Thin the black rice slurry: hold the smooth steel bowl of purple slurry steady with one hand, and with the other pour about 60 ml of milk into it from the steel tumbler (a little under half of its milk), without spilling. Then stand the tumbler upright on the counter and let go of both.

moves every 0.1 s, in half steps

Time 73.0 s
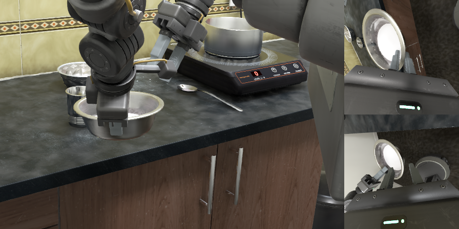C521 R497582517460583461558556559040e583518565 L480596483500583555500555417012e471503393

hold
hold
hold
hold
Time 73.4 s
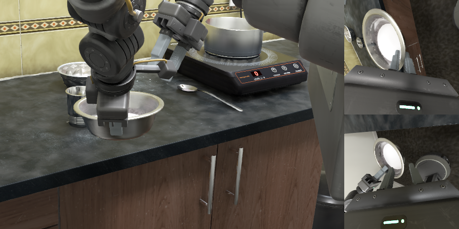C521 R497582517460583460558556559040e583518565 L480596484500583555500555417012e471503393

hold
R500500498
hold
R499502496
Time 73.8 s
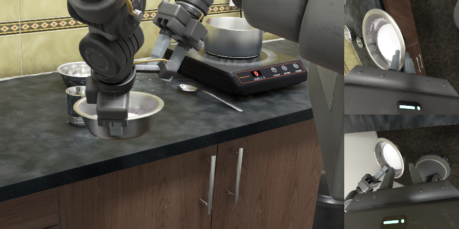C521 R497582517460583460558556559040e583518565 L480596483500583555500555417012e471503393

R495508493
R491520491
R486532486
R482540481
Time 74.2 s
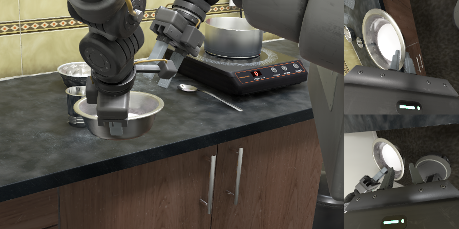C521 R495586515461583460558556559040e580519565 L480596483500583555500555417012e471503393

R479544479
R481542479
R484534482
R490524486500500500460e476500501
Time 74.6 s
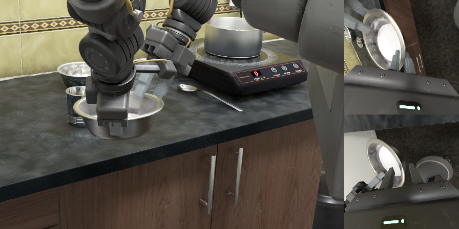C521 R491594511461583460558556559040e572521565 L480596483500583555500555417012e471503393

R493514493
R495506495
R500504498
hold
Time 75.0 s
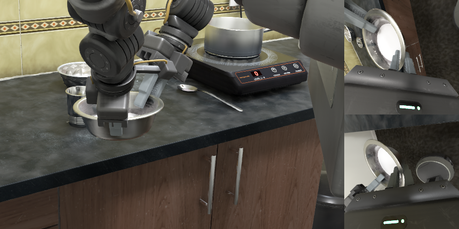C521 R490597510461583460559556559013e570520565 L480596483500583556500556417012e471503394

hold
L500498500500500498528
hold
hold
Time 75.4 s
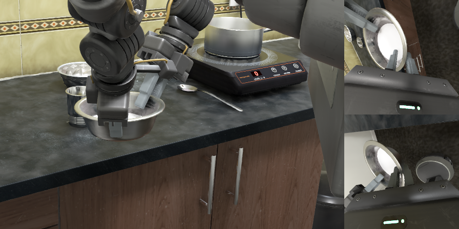C521 R490597510461583461559555559012e570520565 L480596484500583556500556417029e471503394

hold
L502498498
L501492492
L502482486
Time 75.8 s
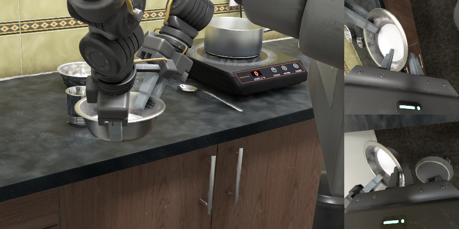C521 R490597510461583461559555559012e570520565 L480596483500583556500556417040e471503393

L499466476
L499452465
R503498508500504502500 L499438451
R505500521500508500500 L500428441
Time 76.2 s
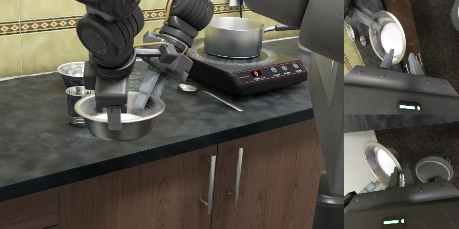C521 R490597510461583461559555559012e570520565 L480586477500583556500556417040e469494386

R512504542498516500500 L502430440
R516508563498522502500 L502438444
R521510584500530502500 L502456458
R523512598500534500500e568502493 L502470472
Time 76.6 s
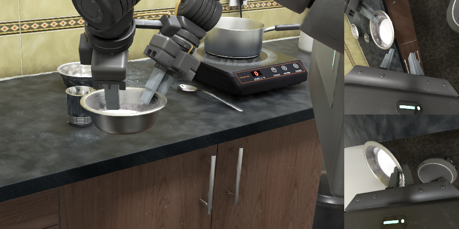C521 R493599522455583467567556549012e580520565 L480574465500583556501556417040e467483375

R524512602500536500500e566504491 L500486484
R526514603500536502500e562504490 Le499498490
R526512603500536502500e552498489
R526512603500536502500e544500490
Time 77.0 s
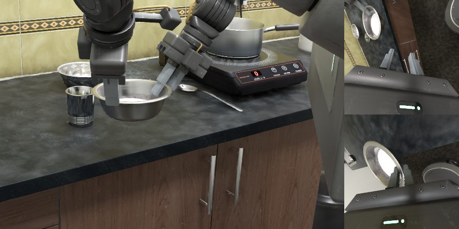C521 R498602544448583480577556530012e592520563 L480572463500583556501556417040e467482372

R526514603500536500500e536502491
R526514603500536500500
R526512603500536502500
R528512603502536502500
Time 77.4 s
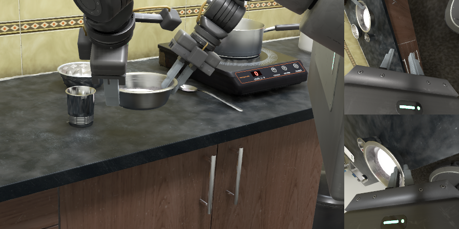C521 R504605565445583493583556509012e598520561 L480572464500583556501556417040e467482372

R528512603502536500500
R528514601500534500500
R527516597500534502500
R524522586502530502500
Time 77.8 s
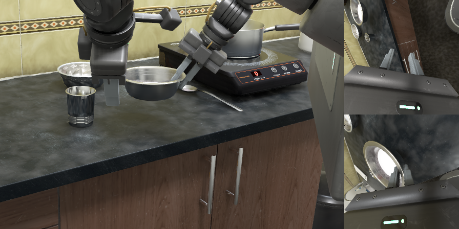C521 R510609586445583507582555488012e599520561 L480572464500583556500556417040e467482372

R517532565502524500500
R512540544502516500500
R507546523
R503550508500504502500
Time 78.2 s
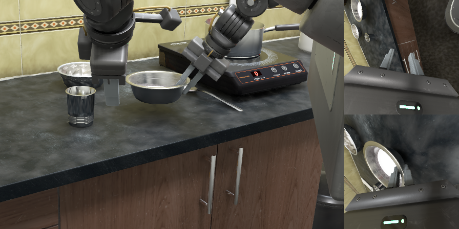C521 R513617597447583515580555478012e594521562 L480572464500583556500556417040e467482372

R500542500
R500532498
R500518498
R501510496502500500528
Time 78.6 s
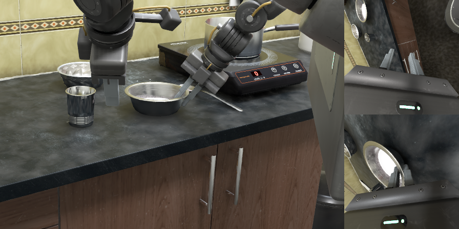C521 R512624598446583515580556478012e589522564 L480572464500583556500556417040e467482372

hold
hold
hold
R500500500
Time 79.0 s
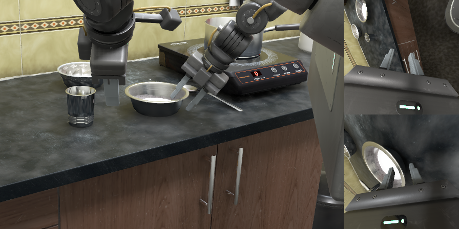C521 R513625597446583515580556478040e588522564 L480572464500583556500556417040e467482372

hold
hold
hold
R506490499
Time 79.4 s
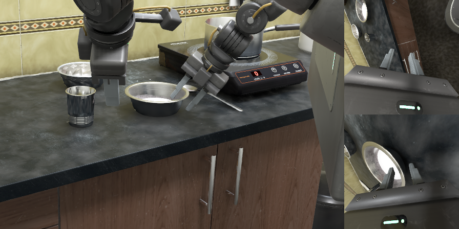C521 R513625597446583515580556478040e588522564 L480572463500583556500556417040e467482372

R513480496
R523464493
R534450489
R548434487
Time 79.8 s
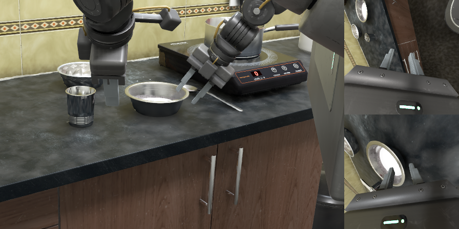C521 R517618596446583516580556478040e597520562 L480572464500583556500556417040e467482373

R557428484
R557430484e581484467
R551440485
R538456489 L500500500
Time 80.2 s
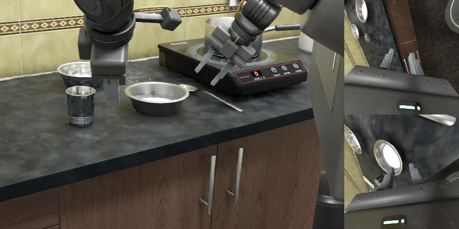C521 R528604593446583516580556478040e614516555 L480572463500583556500556417040e467482373

R527474492
R513488496
hold
hold
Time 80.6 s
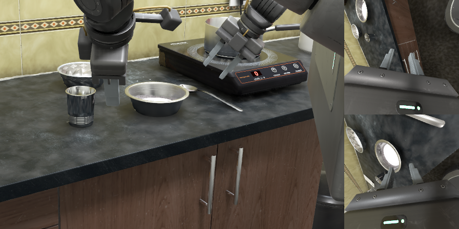C521 R532601592446583515580556478040e618514553 L480572463500583556500556417040e467482373

hold
hold
R500498498
hold
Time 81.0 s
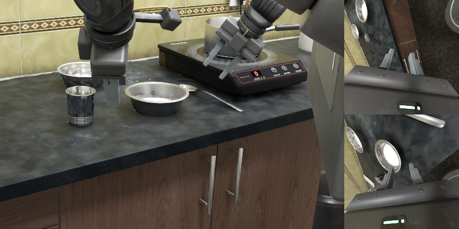C521 R532601592446583515580556478040e618514553 L480572464500583556500556417040e467482373

hold
hold
R500500500
hold
